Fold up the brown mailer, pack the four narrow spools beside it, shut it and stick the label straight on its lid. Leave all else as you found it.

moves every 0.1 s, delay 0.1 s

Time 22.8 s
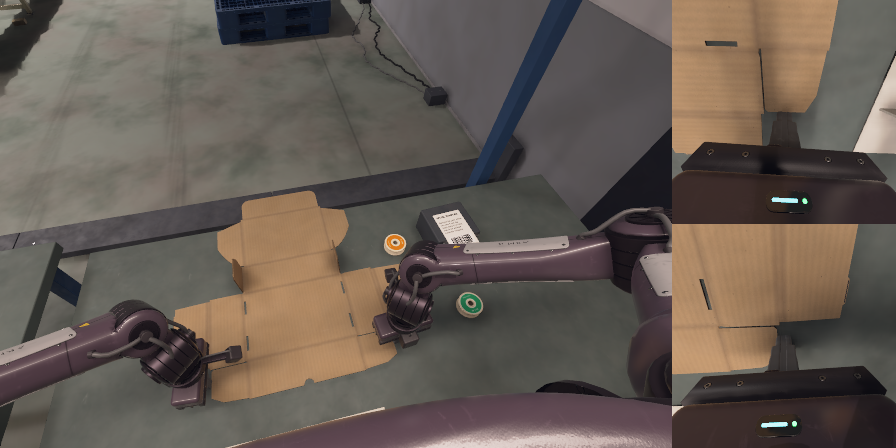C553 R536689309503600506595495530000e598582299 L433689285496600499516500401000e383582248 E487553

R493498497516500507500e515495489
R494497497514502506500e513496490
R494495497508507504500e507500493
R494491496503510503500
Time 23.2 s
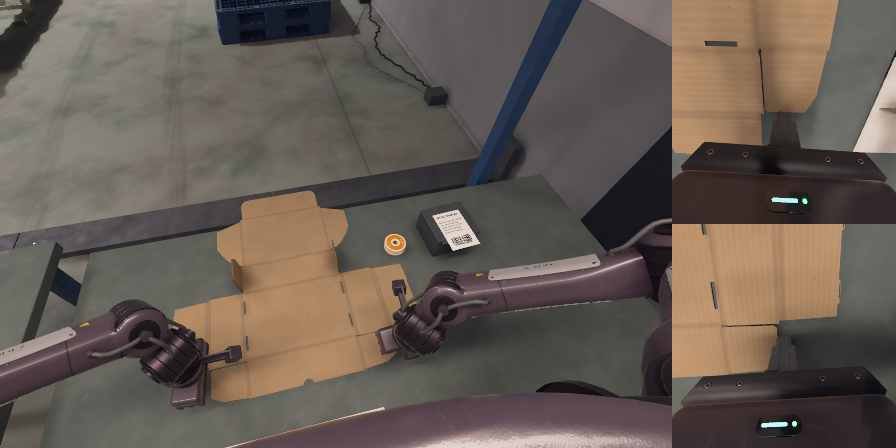C553 R535688309499597526597495524000e604580294 L432689285495600499516500401000e383582248 E487553

R491485497501507502500
R488479496
R482475495
R476474494
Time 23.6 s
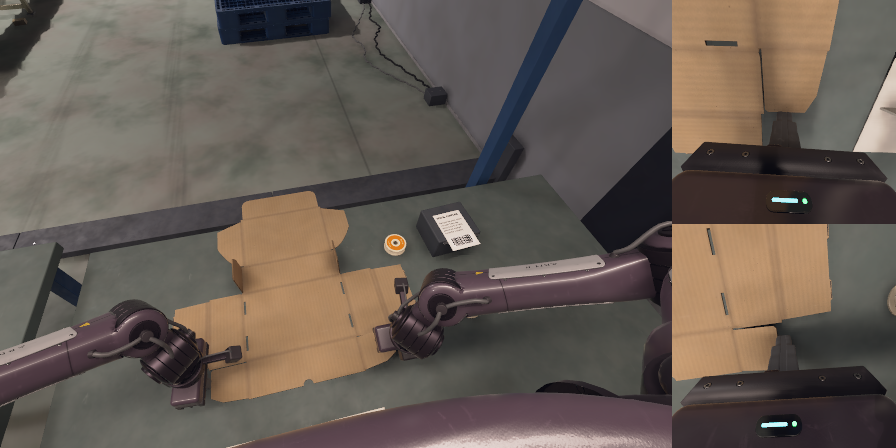C553 R532680308500596527598495517000e603581295 L432690285495600499516500401000e383582248 E487553

R468478492e476510515
R461485490e466516518
R457497489e460521516
R462505490
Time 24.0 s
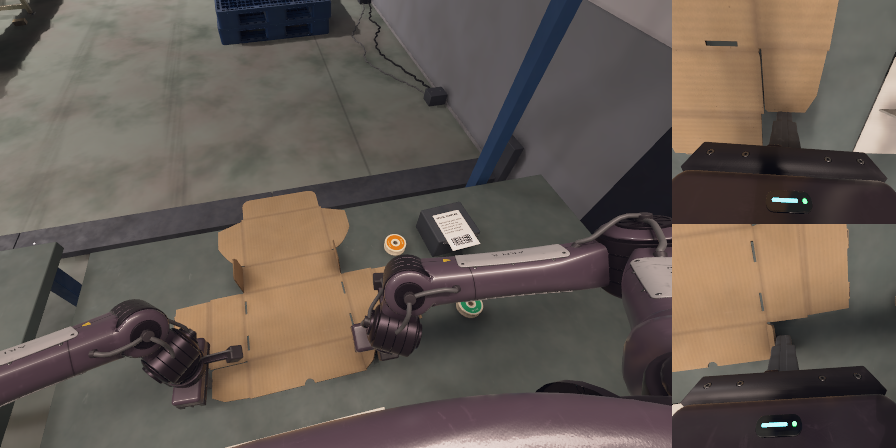C553 R518674305499596526598496518000e591587301 L433689285496600499516500401000e383582248 E487553

R467513491
R472518492
R479520494
R486519496
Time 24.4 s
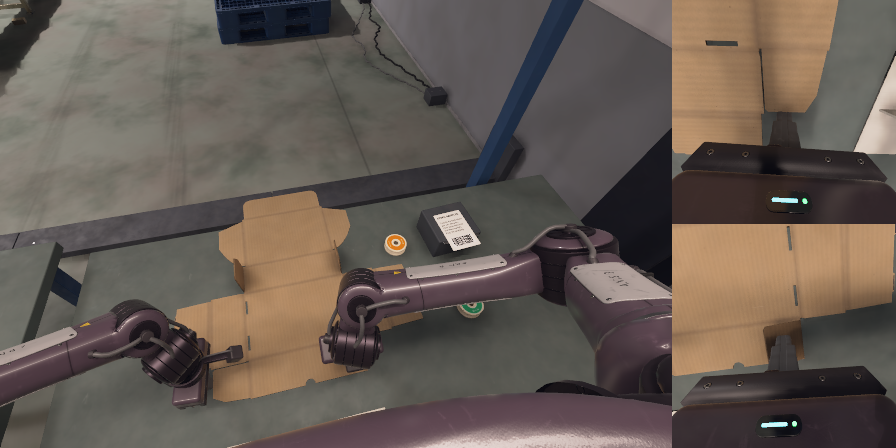C553 R505681302499596526598496518000e578595302 L434689285496600499516500401000e383582248 E487553

R492517497e496510493
R496514498e500508493 L502500499
R500510499 L503501500
R501508500 L505501500501500500500
